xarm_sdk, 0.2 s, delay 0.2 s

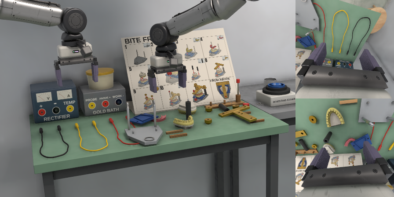R 54 -113 981, 0 -1 -100, -7 100 -1, 94. L -7 190 1054, 0 0 -100, 0 100 0, 94. Base. Camera -1326 369 1337, 93 -27 -26, -30 -95 -6
right.set_servo_cartesian([54.2, -112.6, 980.8, -179.3, 0.1, -175.9])
right.set_gripper_position(850)
left.set_servo_cartesian([-7.2, 190.4, 1053.6, 179.9, 0.0, -180.0])
left.set_gripper_position(850)
base.move(0.0, 0.0, 0.0)

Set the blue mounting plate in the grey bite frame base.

right.set_servo_cartesian([101.4, -54.3, 926.4, -178.9, -0.4, -157.8])
left.set_servo_cartesian([-7.0, 190.2, 1053.6, 180.0, 0.0, -180.0])
base.move(0.1, -0.3, 0.0)
